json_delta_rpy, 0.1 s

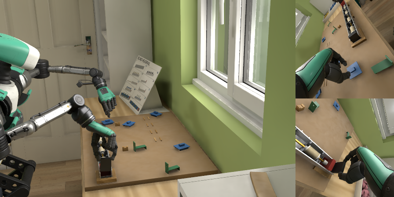R 494 -320 107, -5 -32 -95, 100 1 -5, 21, tips 15 23 124, 15 72 125, 7 46 62, -10 43 56, -22 42 51. L 539 250 72, 14 3 -99, -25 97 -1, 10, tips 15 -29 125, 16 -65 126, 6 -43 74, -10 -40 66, -22 -40 60. Base. Camera 457 -1504 686, 16 94 -30, 98 -18 -4

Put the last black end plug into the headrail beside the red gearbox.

{"right": {"position": {"x": -1.3, "y": 0.1, "z": -2.6}, "rotation": {"roll": 0.3, "pitch": -0.7, "yaw": 0.0}, "grip": 0.06}}
